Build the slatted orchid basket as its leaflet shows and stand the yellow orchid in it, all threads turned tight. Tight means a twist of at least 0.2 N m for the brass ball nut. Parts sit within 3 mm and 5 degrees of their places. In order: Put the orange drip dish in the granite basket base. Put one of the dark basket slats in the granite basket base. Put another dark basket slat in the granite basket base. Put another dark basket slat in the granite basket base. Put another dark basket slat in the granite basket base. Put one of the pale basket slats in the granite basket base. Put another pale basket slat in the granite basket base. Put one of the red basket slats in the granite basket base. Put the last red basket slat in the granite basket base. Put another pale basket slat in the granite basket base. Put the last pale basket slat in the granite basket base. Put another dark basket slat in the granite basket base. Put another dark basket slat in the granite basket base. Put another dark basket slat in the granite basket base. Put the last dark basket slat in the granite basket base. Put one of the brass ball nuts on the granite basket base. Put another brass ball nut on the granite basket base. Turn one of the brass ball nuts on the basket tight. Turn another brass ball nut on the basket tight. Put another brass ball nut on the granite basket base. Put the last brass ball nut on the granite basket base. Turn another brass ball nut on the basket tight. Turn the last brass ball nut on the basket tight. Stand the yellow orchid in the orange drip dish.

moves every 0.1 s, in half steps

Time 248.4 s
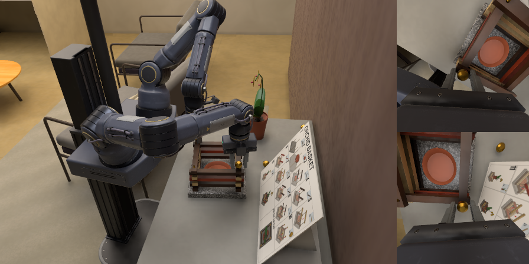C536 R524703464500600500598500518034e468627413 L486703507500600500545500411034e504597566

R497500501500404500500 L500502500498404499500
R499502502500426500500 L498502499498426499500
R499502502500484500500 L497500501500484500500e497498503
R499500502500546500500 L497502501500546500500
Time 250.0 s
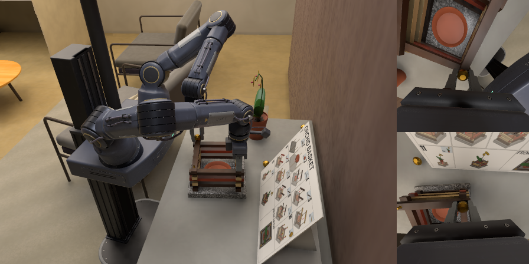C536 R524703465500600500487500401024e467616419 L486703507500600500401500485025e515613572

R499500502500614500500 L499502502500612500500e516530509
R499500502500612500500 L499502502501612498500
R499500502500610500500e497478518 L499502502501612498500e515530506
R499500502500612500500 L500502500501612498500
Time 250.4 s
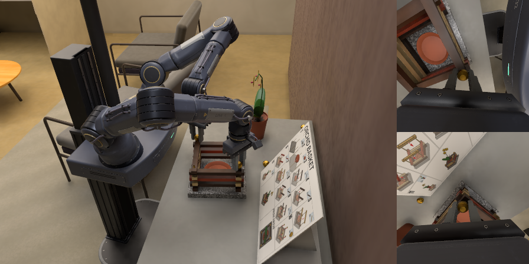C536 R524703465500600500418500443024e467611423 L486703507500600500422500563025e518619573

R499500502500612500500 L500502500500612500500e513532506
R499500502500612500500 L500502500500612500500
R499500502500610500500e497478523 L500502500500610500500e511528505
R499500502500608500510 L500502500501608498510
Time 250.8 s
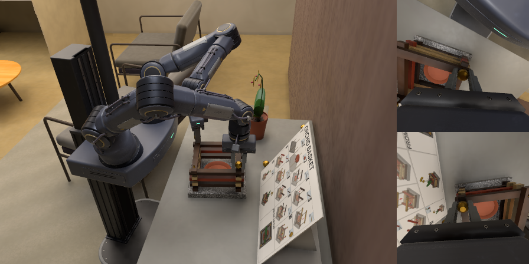C536 R524703464500600500402500521024e466606428 L486703507500600500492500600025e521626574

R499500502500600500500 L500502500501600498509e509524504
R499500502500582500500 L500502500500582500500
R500500500500546500500 L500502500500546500500
hold
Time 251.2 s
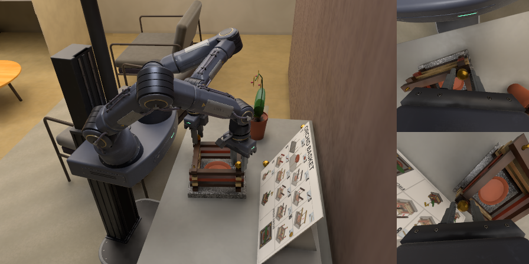C536 R524703465500600500430500571034e466603433 L487703507500600500548500588034e522630575

R496502500500502500500
R496502500
hold
hold
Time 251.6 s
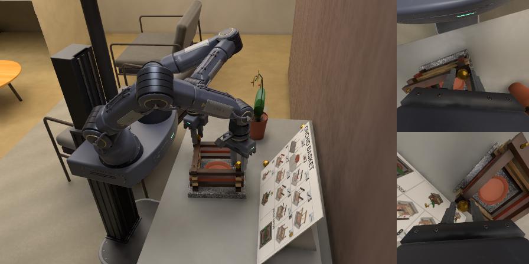C536 R524703465500600500431500572034e466603433 L487703507500600500549500587034e522630575

R498500499500468500500e499508487 L497500501500468500500
R496500498498432499500 L497500501500434500500
R496502498498408499500 L498502499500412500500e492478499
R497502501500396500500 L497502501500396500500
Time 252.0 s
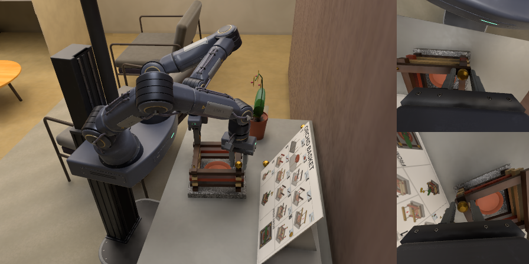C536 R524703464500600500407501537034e466605429 L487703507500600500510500600034e521627574

R499502502500392500500e503524473 L497502501500390500500e490474498
R498502499500388500500 L497500501500388500500
R498502499500390500500 L498502499500390500500e488470497
R497502501500386500500 L498502499500386500500
